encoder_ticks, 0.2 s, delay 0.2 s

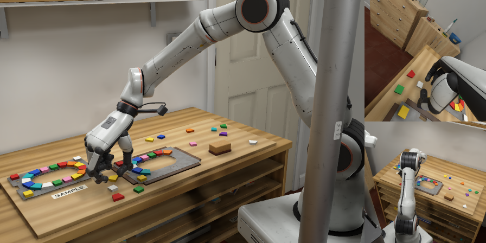R joints -38 27 99 30 61 -120, 431 453 38, 1 -1 -100, -37 93 -1, 15, tips 24 41 154, 25 92 156, 9 62 105, -14 57 94, -31 55 85. Torso joints 447. Base. Camera -537 607 550, 88 -34 -33, -36 -93 -1
1620,2359,3175,2389,2740,687,15,24,41,154,25,92,156,9,62,105,-14,57,94,-31,55,85,447,0,0,2048

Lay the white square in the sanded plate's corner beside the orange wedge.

1612,2371,3182,2412,2729,665,15,24,41,154,24,92,156,9,62,105,-14,57,93,-30,55,84,447,0,0,2048
